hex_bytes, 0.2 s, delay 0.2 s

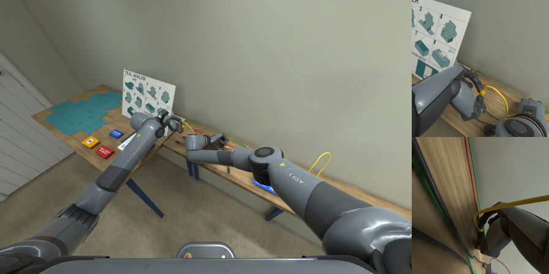R 111 617 481, 71 68 -18, 43 -21 88, 0, tips 17 37 107, 25 58 109, 6 44 68, -13 40 60. L -117 497 507, 71 70 4, 21 -16 -96, 0, tips 17 -36 108, 25 -56 109, 6 -45 63, -14 -44 56. Base. Head 0 48. Camera 623, 0 74 67, 100 0 0

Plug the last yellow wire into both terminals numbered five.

7B980D823800800800F598027C38008078337FF80080080080080080C800800800800800800FFF800800800800800800800800800800800800800800800800800
